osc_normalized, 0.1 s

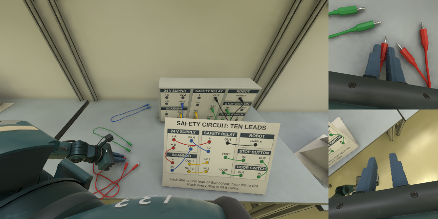R 336 -417 361, 42 0 -91, 1 -100 1, 22. L 278 357 16, 49 -32 -81, -56 -83 -1, 11. Base. Head 26 40. Camera 105 37 582, 69 34 -64, 44 -90 0

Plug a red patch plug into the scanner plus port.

[0.000, 0.000, 0.000, 0.000, 0.000, 0.000, 0.59, 0.001, -0.002, 0.031, 0.000, 0.000, 0.000, 1.00, 0.000, 0.000, 0.000, 0.000, 0.000]
